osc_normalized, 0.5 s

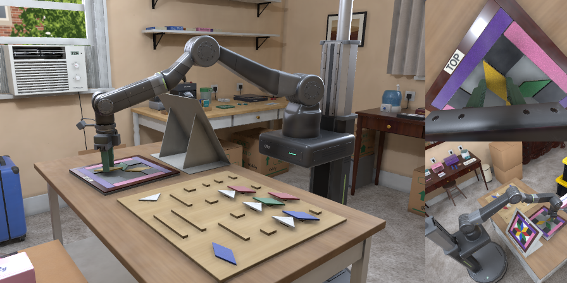R 744 -275 35, -1 0 -100, -64 -76 0, 37. Base. Camera 1174 888 428, -59 -77 -25, -80 60 0

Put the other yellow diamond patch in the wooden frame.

[-0.001, 0.012, -0.001, 0.000, 0.000, 0.000, 0.39, 0.000, 0.000, 0.000]
